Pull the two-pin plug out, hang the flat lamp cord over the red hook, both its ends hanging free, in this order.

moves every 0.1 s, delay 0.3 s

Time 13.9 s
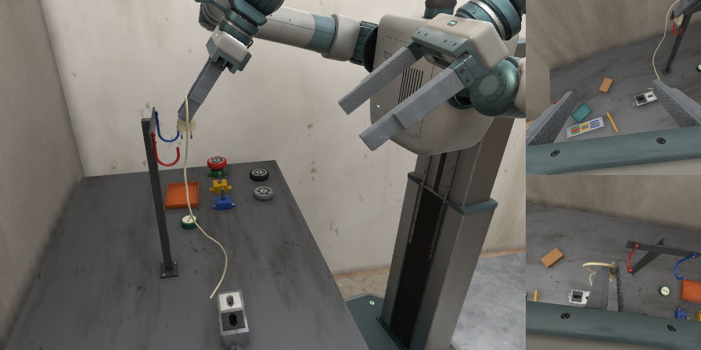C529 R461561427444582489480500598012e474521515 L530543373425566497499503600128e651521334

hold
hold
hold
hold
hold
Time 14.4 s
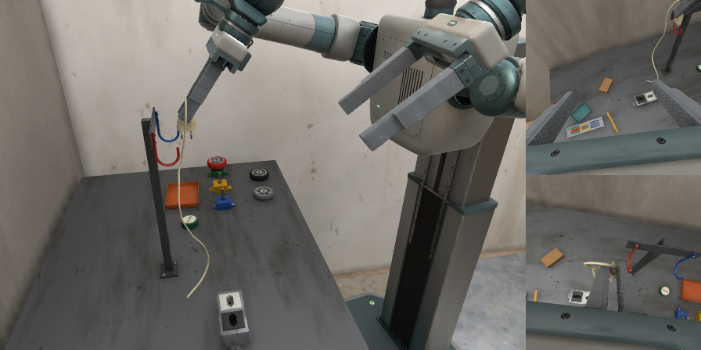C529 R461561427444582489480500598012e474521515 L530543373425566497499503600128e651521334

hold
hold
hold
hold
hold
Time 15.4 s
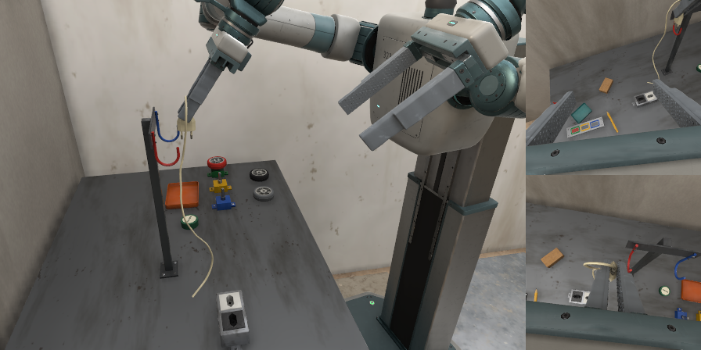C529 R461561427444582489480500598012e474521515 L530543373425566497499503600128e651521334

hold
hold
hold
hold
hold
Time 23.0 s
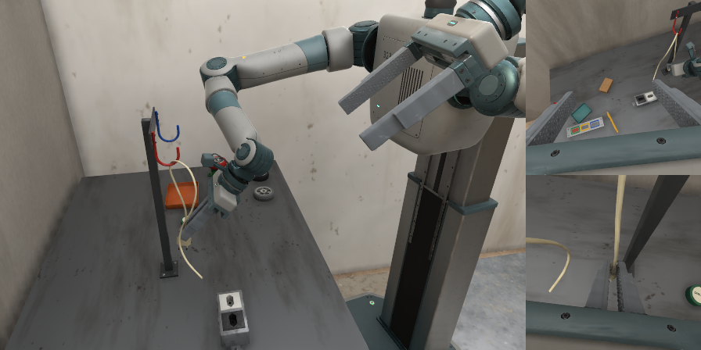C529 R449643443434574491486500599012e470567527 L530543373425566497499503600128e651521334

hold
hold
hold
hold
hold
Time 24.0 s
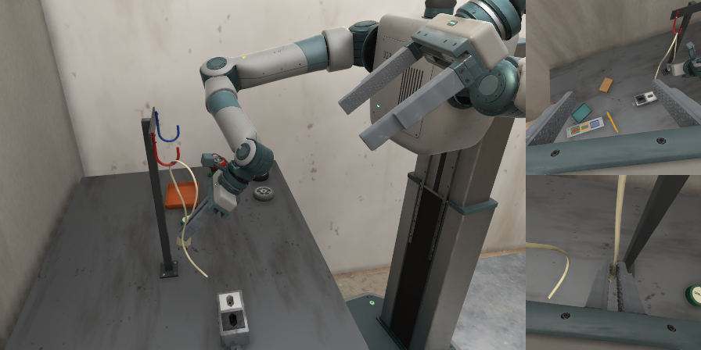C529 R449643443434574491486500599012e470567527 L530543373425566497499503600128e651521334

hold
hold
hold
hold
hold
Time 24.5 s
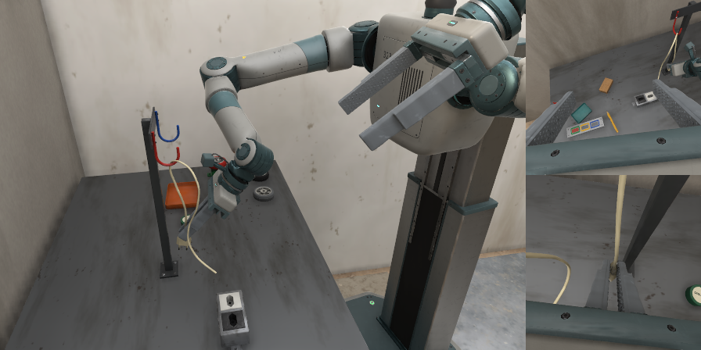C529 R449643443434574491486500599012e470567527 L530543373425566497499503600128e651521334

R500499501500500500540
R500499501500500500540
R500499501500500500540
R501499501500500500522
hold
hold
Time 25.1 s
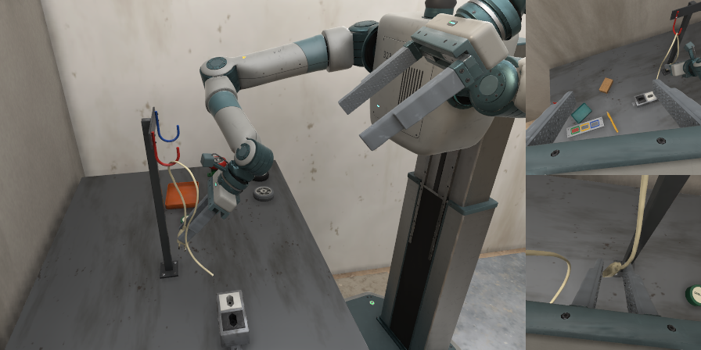C529 R449643443434574491486500599048e470567527 L530543373425566497499503600128e651521334

hold
R507497502
R514494504500500499500
R529489505500500498500e500496496
R541485507500500496500e500493494
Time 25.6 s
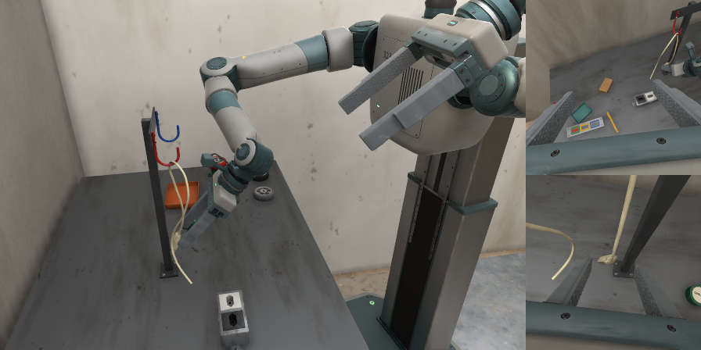C529 R449643443434574491486500599070e470567527 L530543373425566497499503600128e651521334

R553482508501500495500e500493491
R558480509501500495500e501495488
R559480509501500495500e502490482
R556481509501500495500e502473475
R546484508e502465473
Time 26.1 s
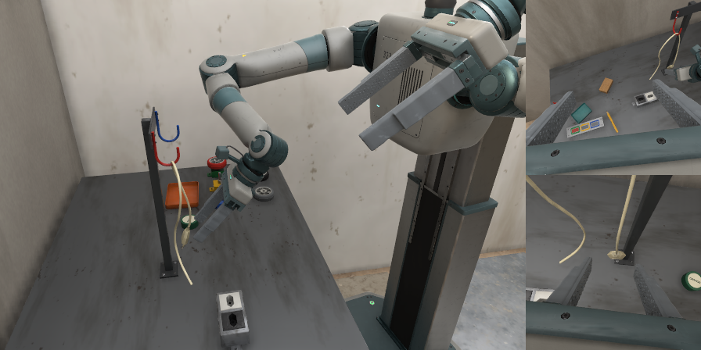C529 R461639445436577491486500599070e469565526 L530543373425566497499503600128e651521334

R535488507501501497500e502471478
R521493505
hold
hold
hold
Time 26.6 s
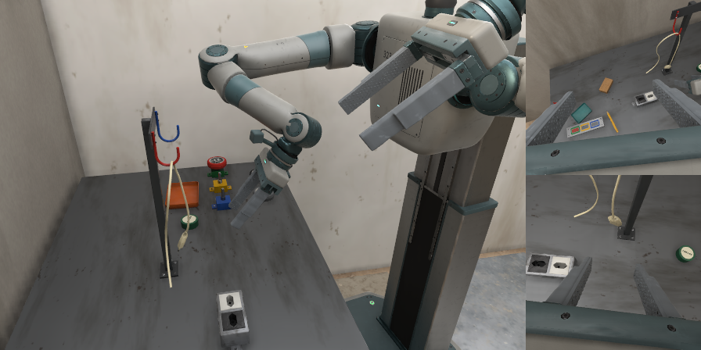C529 R482632448441580491486500599070e470556517 L530543373425566497499503600128e650521334

hold
hold
hold
hold
hold
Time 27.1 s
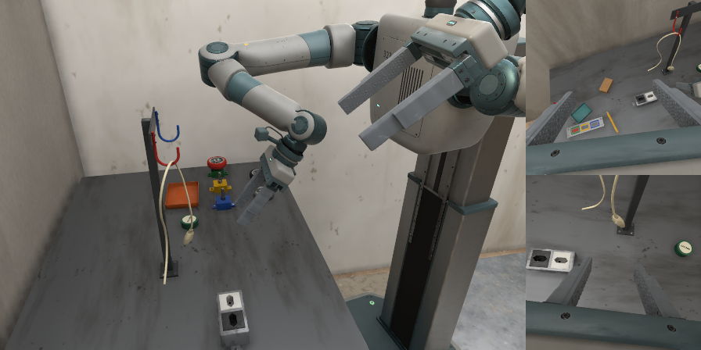C529 R484631448442581492486500599070e470555516 L530543374425566497499503600128e650521334

hold
hold
hold
hold
hold
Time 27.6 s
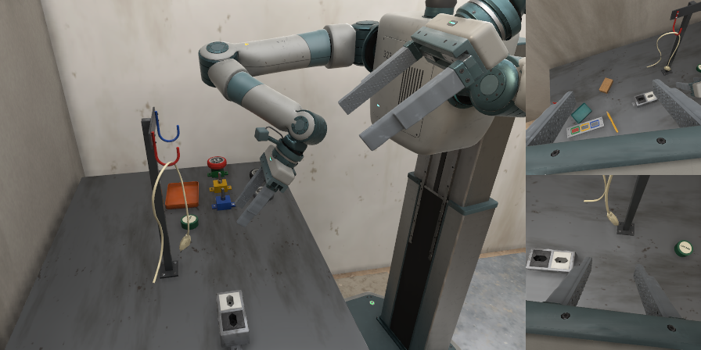C529 R485631448442581492486500599070e470555516 L530543373425566497499503600128e650521334

hold
hold
hold
hold
hold
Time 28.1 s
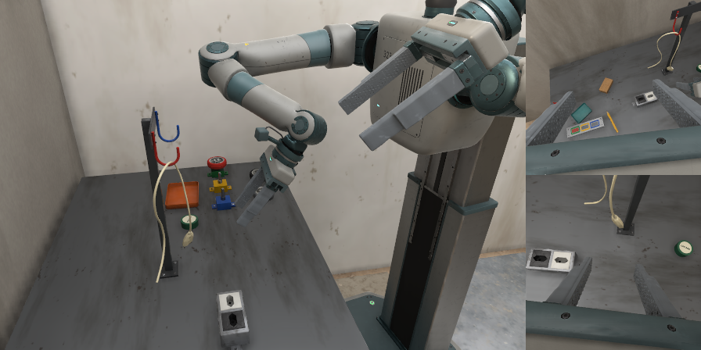C529 R485631448442581492486500599070e470555516 L530543373425566497499503600128e650521334

hold
hold
hold
hold
hold
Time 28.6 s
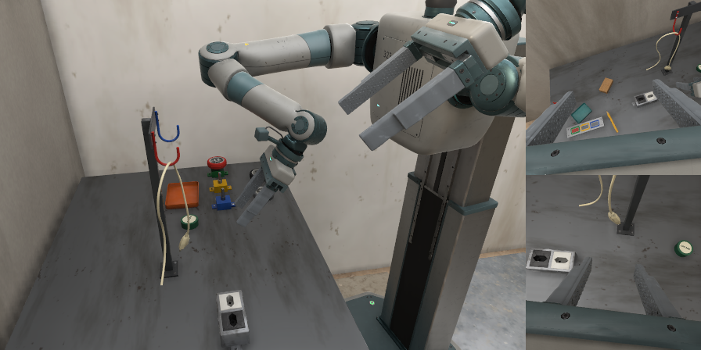C529 R485631448442581492486500599070e470555516 L530543373425566497499503600128e650521334

hold
hold
hold
hold
hold
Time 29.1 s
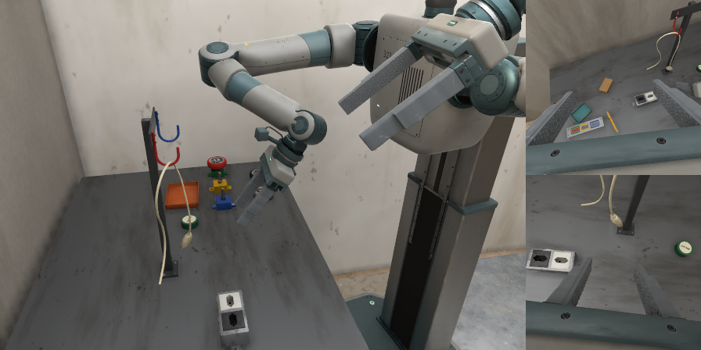C529 R485631448442581492486500599070e470555516 L530543373425566497499503600128e650521334

hold
hold
hold
hold
hold
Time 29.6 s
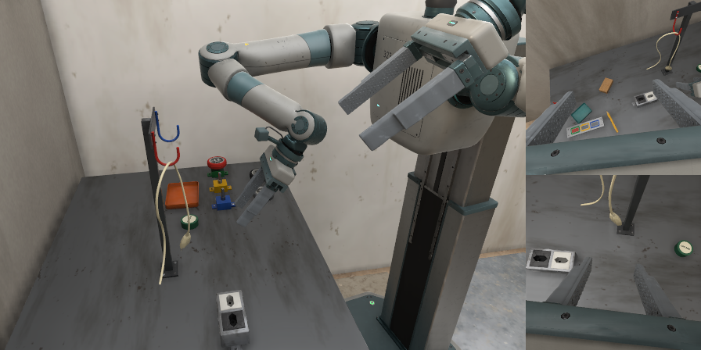C529 R485631448442581492486500599070e470555516 L530543373425566497499503600128e650521334

hold
hold
hold
hold
hold
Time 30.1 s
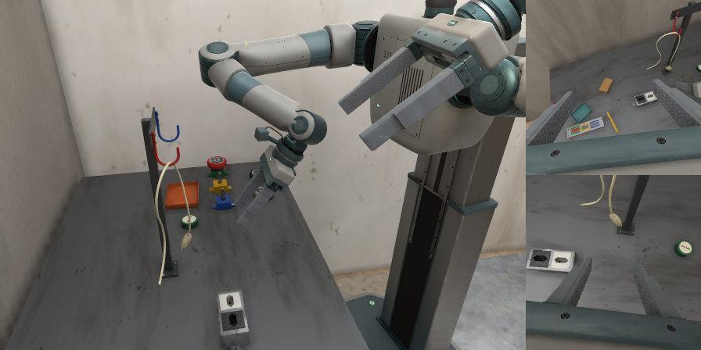C529 R485631448442581492486500599070e470555516 L530543373425566497499503600128e650521334

hold
hold
hold
hold
hold
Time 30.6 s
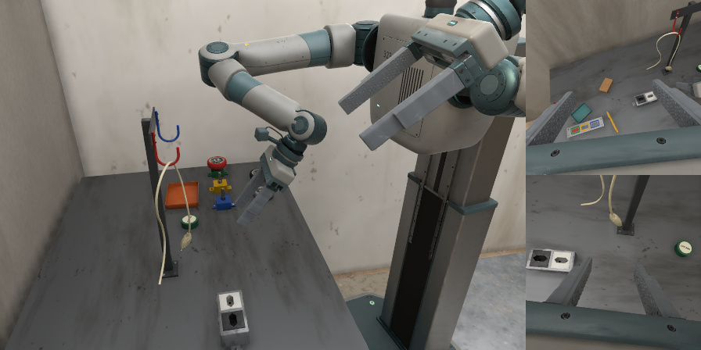C529 R485631448442581492486500599070e470555516 L530543373425566497499503600128e650521334

done
